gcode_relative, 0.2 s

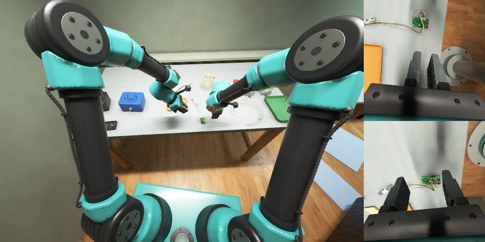R 577 -116 91, 17 -2 -99, -97 -18 -16, 58. L 538 59 139, 11 -62 -77, -98 -17 0, 15. Camera 43 9 692, 59 8 -80, 13 -99 0

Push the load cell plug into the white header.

T1 G91 G1 X-1.9 Y-10.4 Z12.2 A1.1 B-5.1 C-0.1 S57.7
T2 G91 G1 X-0.1 Y0.0 Z0.0
